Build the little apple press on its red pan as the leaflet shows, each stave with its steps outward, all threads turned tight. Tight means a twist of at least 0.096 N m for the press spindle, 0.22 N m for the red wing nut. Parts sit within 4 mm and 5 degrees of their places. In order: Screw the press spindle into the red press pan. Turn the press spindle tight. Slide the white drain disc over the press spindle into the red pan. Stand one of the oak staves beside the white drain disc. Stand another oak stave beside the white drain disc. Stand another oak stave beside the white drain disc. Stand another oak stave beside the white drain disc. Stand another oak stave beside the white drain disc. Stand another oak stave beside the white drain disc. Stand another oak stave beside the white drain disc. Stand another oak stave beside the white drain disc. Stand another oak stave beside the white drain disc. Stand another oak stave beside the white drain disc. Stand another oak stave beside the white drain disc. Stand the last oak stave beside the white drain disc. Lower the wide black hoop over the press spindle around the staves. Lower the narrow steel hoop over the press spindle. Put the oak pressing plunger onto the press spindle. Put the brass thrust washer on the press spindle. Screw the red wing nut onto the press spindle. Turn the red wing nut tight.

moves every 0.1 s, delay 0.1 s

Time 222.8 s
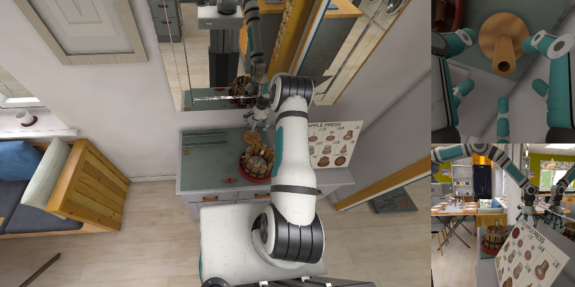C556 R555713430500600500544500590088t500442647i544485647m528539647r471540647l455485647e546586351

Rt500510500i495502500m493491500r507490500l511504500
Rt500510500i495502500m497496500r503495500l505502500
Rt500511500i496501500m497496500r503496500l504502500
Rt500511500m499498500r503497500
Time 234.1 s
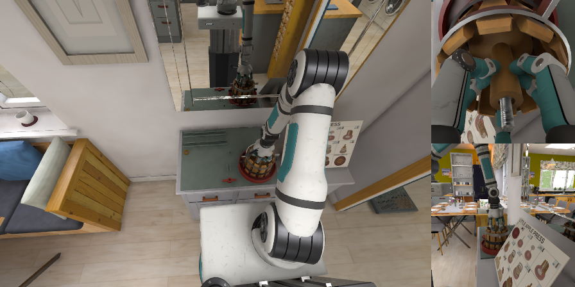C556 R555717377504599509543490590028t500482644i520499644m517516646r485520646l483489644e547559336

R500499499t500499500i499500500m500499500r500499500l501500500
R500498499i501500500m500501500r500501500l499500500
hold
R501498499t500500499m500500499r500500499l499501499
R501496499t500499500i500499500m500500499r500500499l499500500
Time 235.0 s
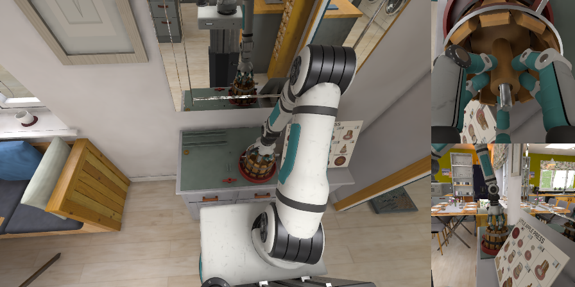C556 R555709377504599510543490590044t500472645i528493645m520523646r482525646l474489645e547553331

R501466499i501498501m498502500
R501470499t500499501i501499501l498501501
R500480500
R500491499t500499500i500499500
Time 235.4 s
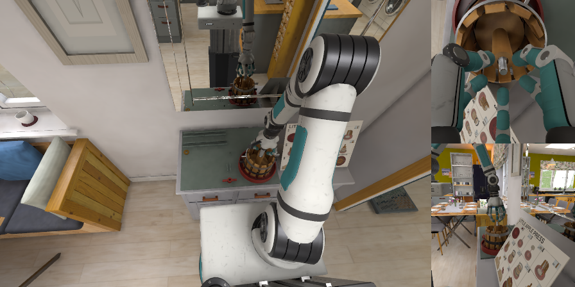C556 R555697377504599510543489589046t500470647i530491647m518525646r481525646l471490647e545545322

hold
hold
hold
Rt500503501i500500501m500500501r501500501
Rt500516501i500501504m498498503r503498502l501503503
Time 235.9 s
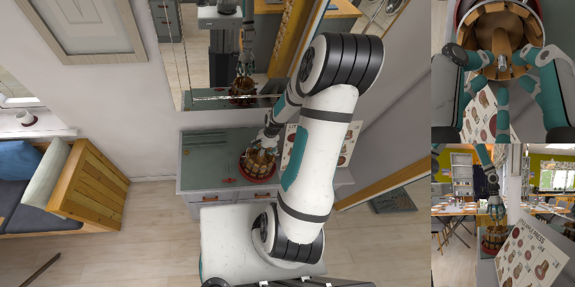C556 R555696377504599509543490590046t500469646i529491646m518525646r481525646l471490647e545545322

Rt500536496i502502508m497497507r504497507l500504507
Rt500548486i496505507m496496507r505497507l499505508
Rt500539483i494505504m497496505r504497505l504506504
Rl505505501
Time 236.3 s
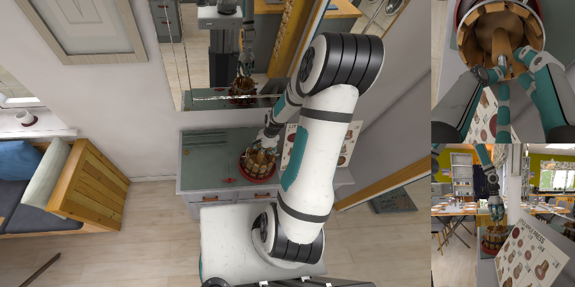C556 R555696377504599509543490590030t500511641i531493655m517524654r485524654l468494655e545545322

Ri496502500r502499501
Rt500501499i498501499m498498499r501499500l503501499
Rt500494505i493501492m495493492r506491491l506499492
Rt500486510i495499476m498496476r501495476l506497476
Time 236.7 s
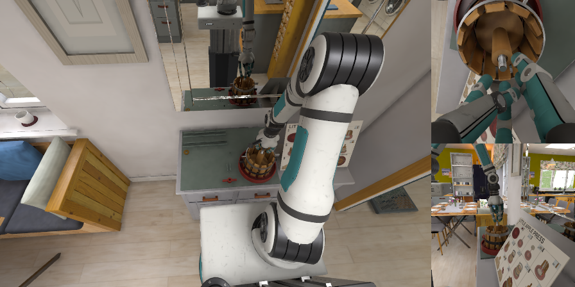C556 R555696377504599509543490590033t500524631i524496655m514520655r487522655l475498654e545545322

Rt500483511i498497461m500499461r498498461l499494460
Rt500480512i507495463m506508463r494508463l494494466
Rt500482511i510495478
Rr498506490l495498494
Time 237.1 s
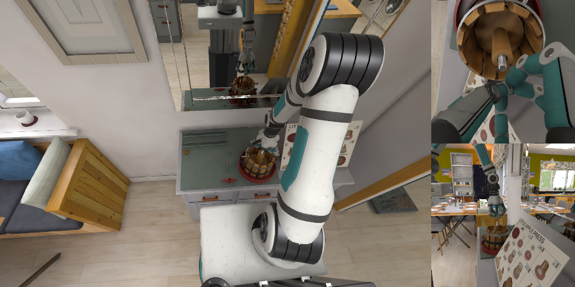C556 R555696377504599509543490590017t500506644i520494613m514517614r487518614l478493614e545545322

Ri504499497m502503497r498502497l497499497
Rt500499501r499501499l498499497
R493502501
R480506504
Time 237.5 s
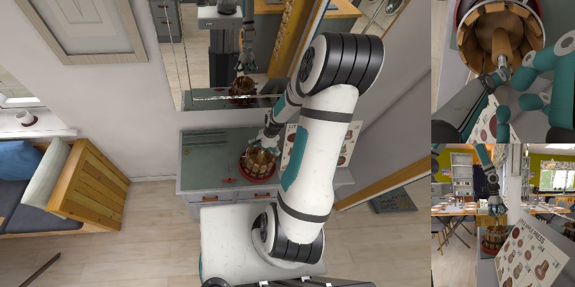C556 R555696377504599509543490589020t500500646i525492608m516521608r484522608l475492609e545545322

R465511508
R452515511499500500500
R444518512499500501500
R442519512499500501500
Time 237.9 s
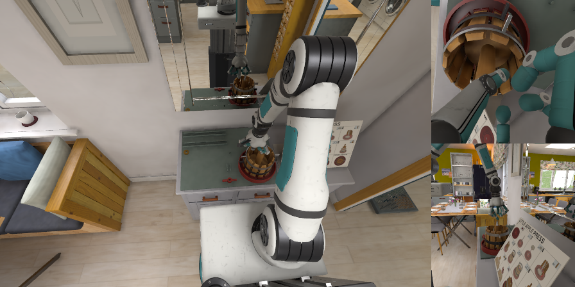C556 R537702381504600508543491590020t500500647i526492608m516522608r484522608l474491609e534551329

R443518512499500501500
R443518513499500502500
R443518513498500502500
R443518513
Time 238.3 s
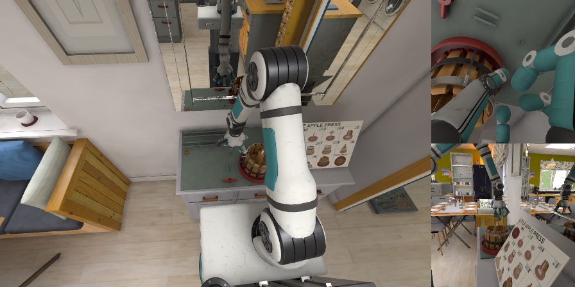C556 R512711387503600506544493590020t500500647i526492608m516522608r484522608l474491609e519561336

R443519513499500502500
R444519512499500502500
R444518513498500502500
R443518513
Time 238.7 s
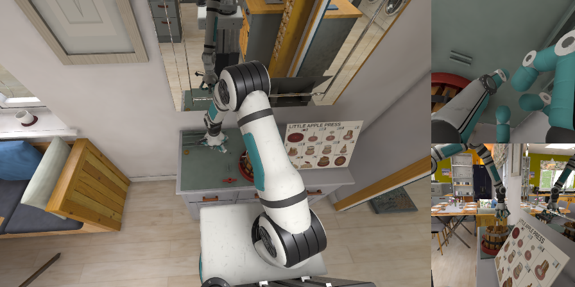C556 R486720393502600503544496590020t500500647i526492608m516522608r484522608l474491609e505574339

R443518513499500502500
R444518513499499502500
R447519512
R452521511500500501500
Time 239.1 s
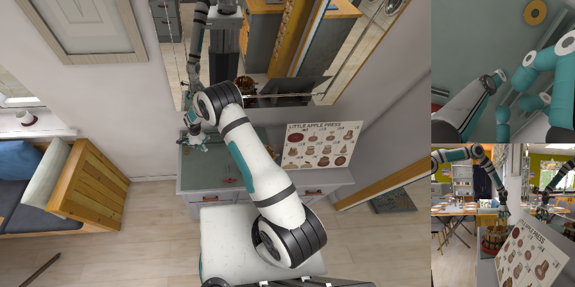C556 R461728399501600500543499590020t500500647i526492608m516522608r484522608l474491609e493591341

R464521508500500501500
R481521504
R494515501
R500506499
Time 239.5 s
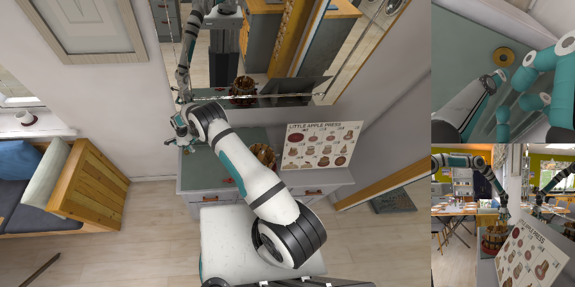C556 R447738402501600500543500590020t500500647i526492608m516522608r484522608l474491609e489605341

hold
R502499499
hold
R501503499
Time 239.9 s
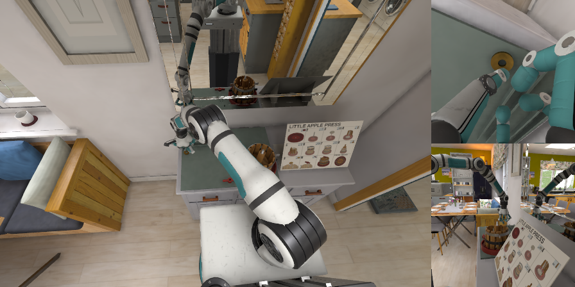C556 R447739402500600500543500590020t500500647i526492608m516522608r484522608l474491609e489605341

R502510498
R502514497
R501513498
R501509499
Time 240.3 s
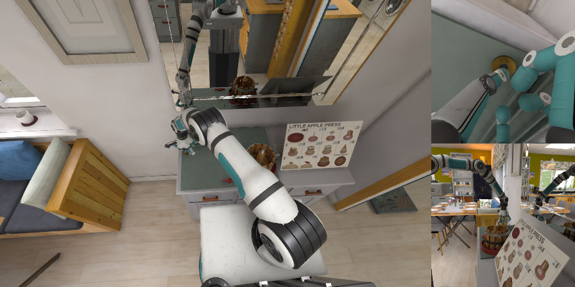C556 R447744402500600500543500590020t500500647i526492608m516522608r484522608l474491609e488610341

R502506499
R501502500
Rt500499500
R498501496
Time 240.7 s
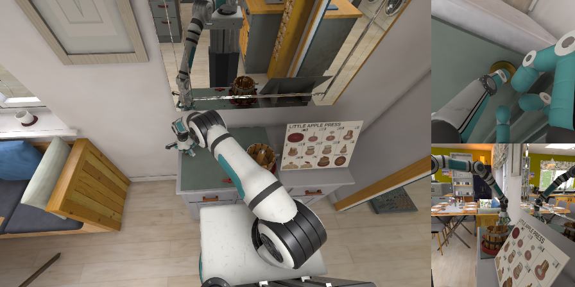C556 R447746402500600500543500590021t500501646i526492608m516522608r484522608l474491609e488612341

R494500491
R494500490t500497502
Rt500496502
R501496498
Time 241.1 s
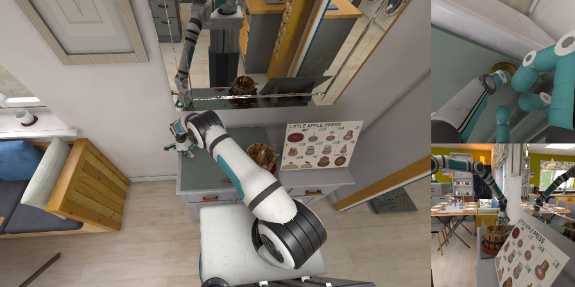C556 R445746399500600500543499590022t500503645i526492608m516522608r484522608l474491609e487611340

R501489498t500495503
R501480499
R501472499t500501500
R501475499t500502499
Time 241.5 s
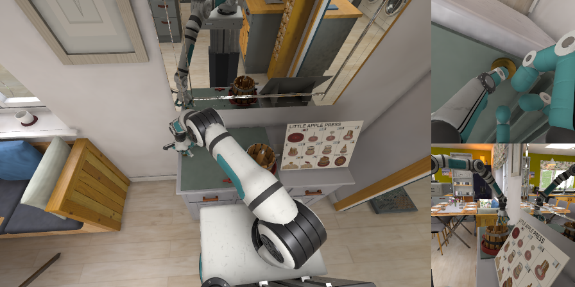C556 R445741399500600500543499590022t500498648i526492608m516522608r484522608l474491609e487604339

R501487499
hold
hold
hold
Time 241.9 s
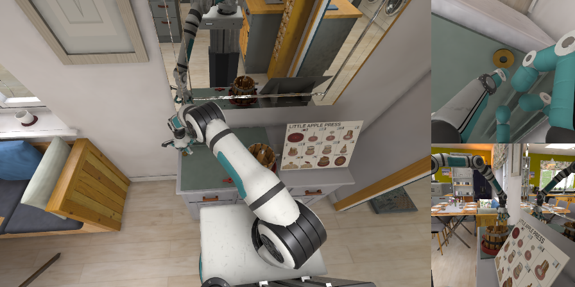C556 R445736399500600500543500590020t500500647i526492608m516522608r484522608l474491609e487601339

Rt500496502i502499505m500501504r499501504l498500504
Rt500474508i516494525m505508521r494508521l484495524
Rt500442509i547484536m519527537r480527537l451484535
Rt500430501i576475518m529540532r471540532l427476521
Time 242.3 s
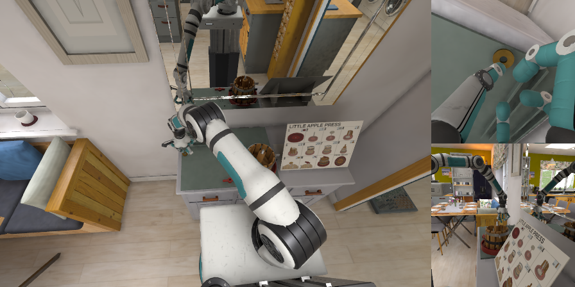C556 R445736399500600500543500590053t500472655i542486634m522531631r478531631l457486634e487601339

Rt500443493i563480501m530542515r470541515l432478497
Rt500467491i538488488r481526502
Rt500483494i515495491m509513499r491513499l484495489
Rt500492497r497504499l493498494
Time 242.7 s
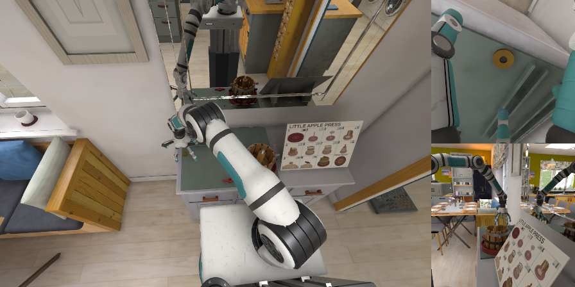C556 R445736399500600500543500590158t500414648i607465634m552572647r448572647l391465632e487601339

Ri505498496m501501500
Ri504499496
R501501499500511500500t500508500i503499497m498497500r502497500
R501504499500529500500t500511500m496494500r504495500
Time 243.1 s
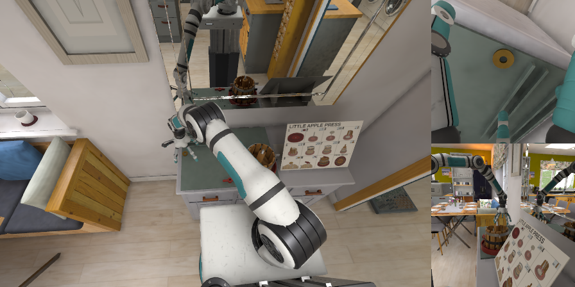C556 R445736399500600500549500587158t500412647i612464630m552572647r448572647l387464629e487602339

R501505500500541501500t500511500m495492500r505493500
R501505500500545501500t500508500m494492500r506492500
R502505499500546500500t500506500m494492500r506492500
R502506499500545500500t500505500m494492500r506491500
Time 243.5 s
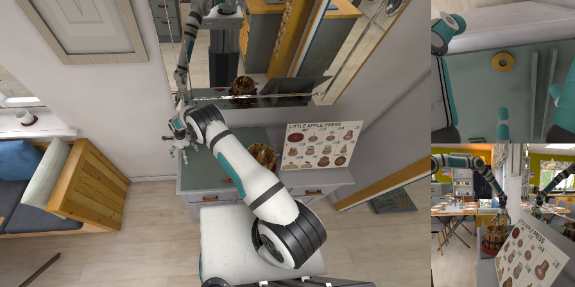C556 R445739399500600500593500538135t500425647i612463629m545562647r455562647l387464629e487605340

R501504499500534500500t500504500m494492500r506491500
R501501499500516500500t500505500m494492500r507491500
R501499499501504500500t500506500m494491500r507491500
R501499499t500507500m494491500r507491500
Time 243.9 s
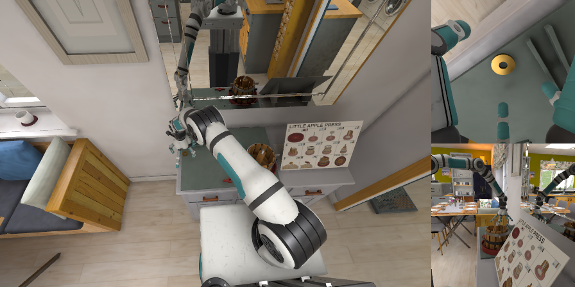C556 R445741399500600500600500507114t500432647i612463629m537552647r463551647l387464629e487606340

Rt500507500m494491500r507491500
Rt500508500m494491500r507491500
Rt500508500m493491500r507490500
Rt500508499m493491498r507490496
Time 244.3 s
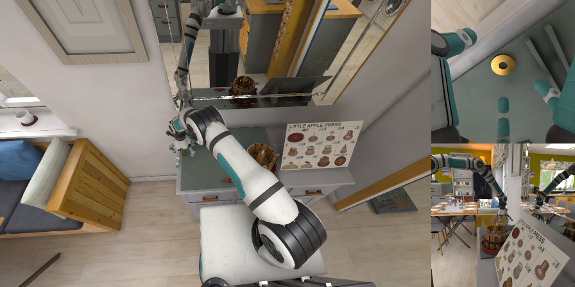C556 R445741399500600500600500507090t500442647i612463629m530541647r471540647l387464629e487606340

Rt500508499m493491494r507490492
Rt500509500m493491490r506491489
Rt500510499m494491488r504494492
Rt500511495m497496494r502496494
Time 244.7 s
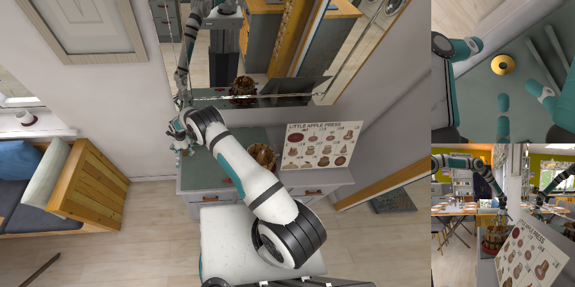C556 R445741399500600500600500507062t500453647i612463629m521529637r480528636l387464629e487606340

Rt500511491m497496495r502497496
Rt500511489
Rt500509493m499498498
Rt500508499i498501502m496495497r504494497l503501503
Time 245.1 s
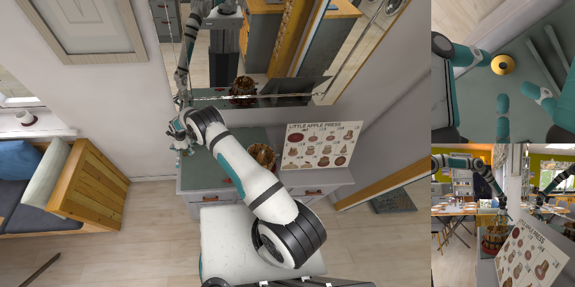C556 R445741399500600500600500507048t500467635i612463629m518525633r481525633l387464629e487606340

Rt500497502i501500500m500499500r501500500l500499500
Rt500499498m501501501l500500499
Rt500501497i499500501m499499500r501499500l500500499
Rt500502497i499500500m501501501r499501501l499500499
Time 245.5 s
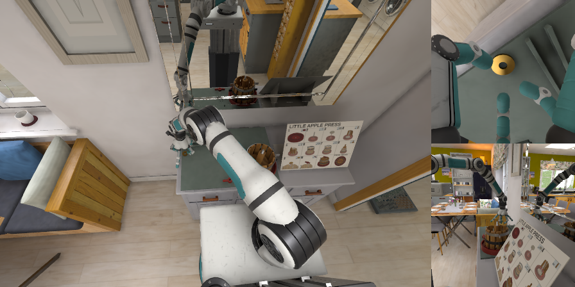C556 R445741399500600500600500507045t500468634i613463629m518524632r483524632l390464631e487606340

Rl498499498
Rt500500499i501500499l498499498
Rl496499497
Rm500501500
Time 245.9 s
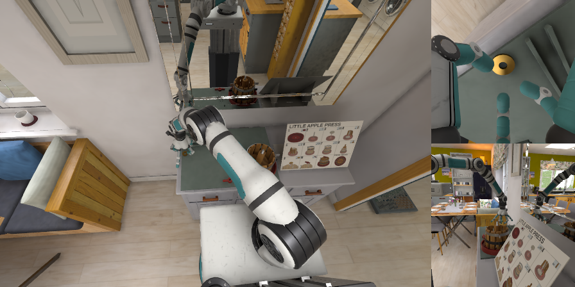C556 R445741399500600500600500507045t500469633i613463629m518524633r482525633l389464631e487606340

R501502499500502500500l498500498
R500510499500506500500l499500499
R500516499500508500500
R501515499500505500500
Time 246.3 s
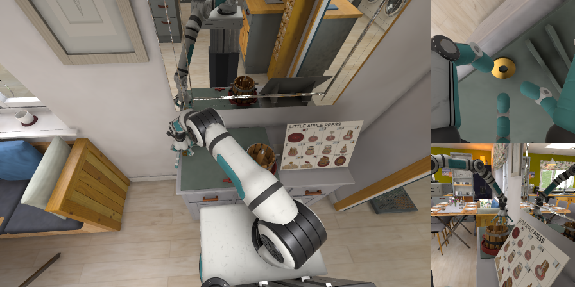C556 R445745399500600500600500500045t500469633i613464629m518525633r482525633l387464629e487610340

R501511499
R501507499
R501504499
hold
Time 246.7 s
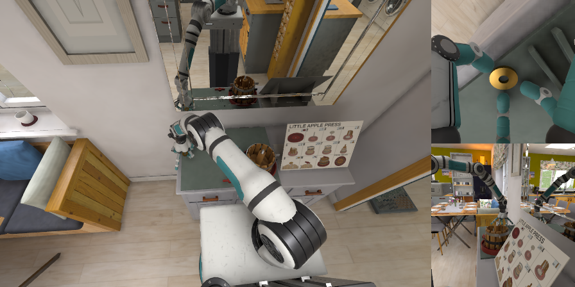C556 R445749399500600500600499499045t500469633i613464629m518525633r482525633l387464629e487614340

hold
Rt500499500m499499500r501499500
Rt500503500m497496500r503496500
Rm497495500
Rm497495500r503496500
Rt500503500m497495500r503496500
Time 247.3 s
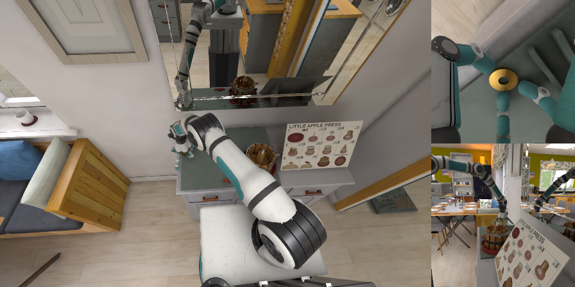C556 R445749399500600500600500499038t500472633i613464629m516522633r485522633l387464629e487614340

Rt500506500m497496500r503496500
Rm497496500r503496500
Rt500505500m499499500r500500499
Rt500499500m499499499r501499499
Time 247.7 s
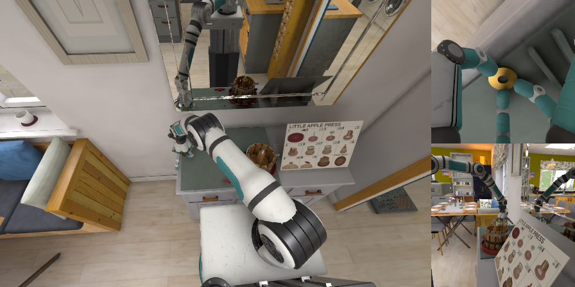C556 R445749399500600500600500499028t500477633i613464629m513517633r487518633l387464629e487614340

Rt500501498i498500502m498497498r502497498l502500502
Rt500502498i495501504m498497497l506502505
Ri494502505
Ri494502505m498498498l506502505
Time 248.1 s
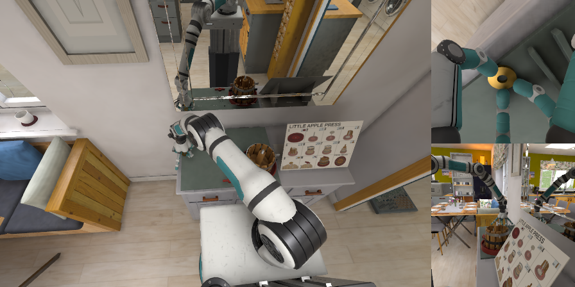C556 R445749399500600500600500499028t500476632i609464632m513517633r487517632l392465633e487614340

Ri494502505l506502505
Ri494502505l506502505
Rt500503498i494502504l506502504
R502496499i494502504l504501503
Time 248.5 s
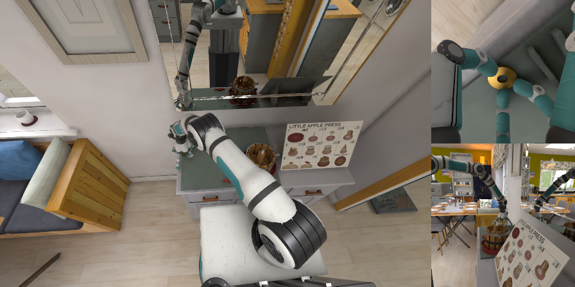C556 R445749399500600500600500499028t500476632i602466637m513517633r487517633l399467639e487614340

R502492499i494502504l504501502
R502490499i494503504l504501502
R501489499
R503482498500499500500i496501502l504501502
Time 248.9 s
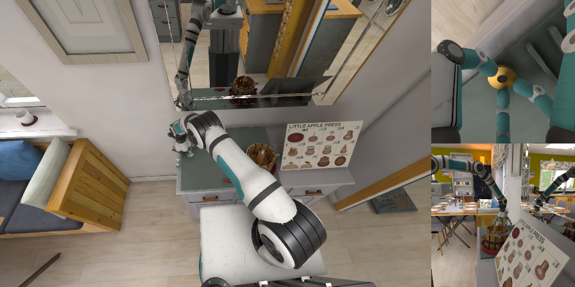C556 R445746399500600500600500499028t500476632i596469642m513517633r487517633l404469641e487611340

R506473498500496500500
R518468496500493501500
R532467493500489500500
R545469491500485500500
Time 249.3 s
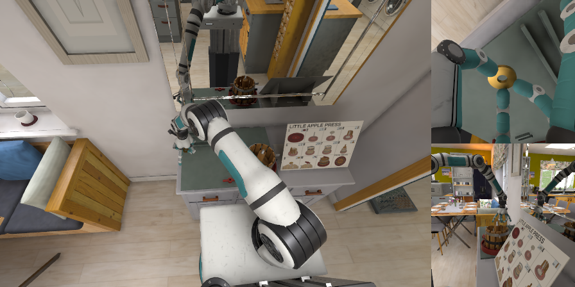C556 R453733398500600501600500510028t500476632i594469643m513517633r487517633l406469643e491594340

R554474489499482500500
R558478488499480500500
R558479488500478499500
R558479488500476499500
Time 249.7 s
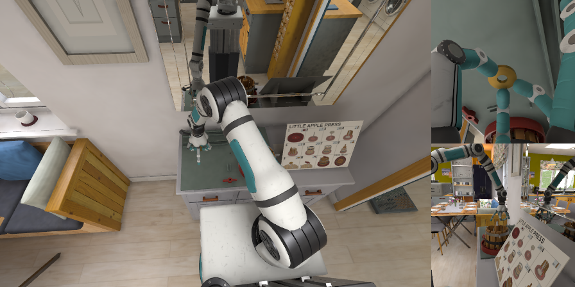C556 R477723393499600501592500539028t500476632i594469643m513517633r487517633l406469643e503577340

R558479488499476499500
R559480488499476499500
R559480488500475500500
R559479489500475500500
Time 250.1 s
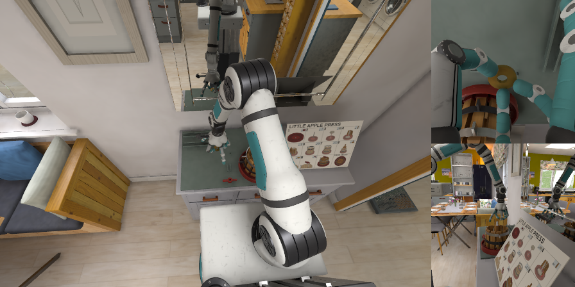C556 R502715388499600500571500570028t500476632i594469643m513517633r487517633l406469643e517564337

R559479488500476499500
R558479488500477499500
R558479488499478499500
R558480489499480499500
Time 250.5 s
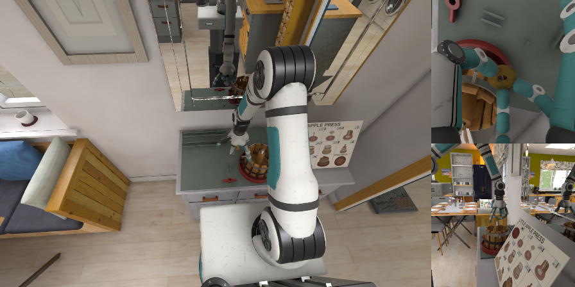C556 R528705383499600500542500591028t500476632i594469643m513517633r487517633l406469643e532554332

R558480489500482499500
R555482489500485499500
R549486490500489499500
R534495494499494500500
